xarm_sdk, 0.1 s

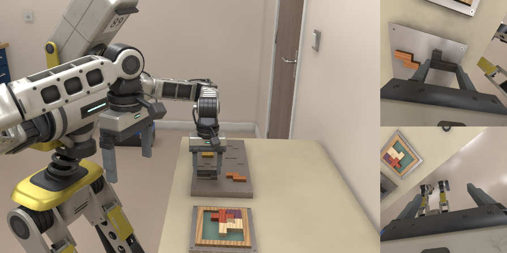R 370 -201 273, 0 0 -100, 0 -100 0, 110. L 366 193 64, 0 0 -100, -90 -44 0, 62. Base. Camera 779 -732 620, -42 83 -37, 89 46 0
right.set_servo_cartesian([370.3, -200.6, 273.2, -180.0, 0.0, -0.1])
right.set_gripper_position(850)
left.set_servo_cartesian([365.8, 192.6, 63.6, -179.9, 0.0, -64.2])
left.set_gripper_position(476)
base.move(0.0, 0.0, 0.0)

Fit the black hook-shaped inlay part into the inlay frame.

right.set_servo_cartesian([370.4, -200.8, 272.9, -180.0, 0.0, -0.1])
left.set_servo_cartesian([371.7, 178.4, 74.9, -179.9, 0.0, -56.8])
left.set_gripper_position(407)
base.move(-0.1, 0.0, 0.0)
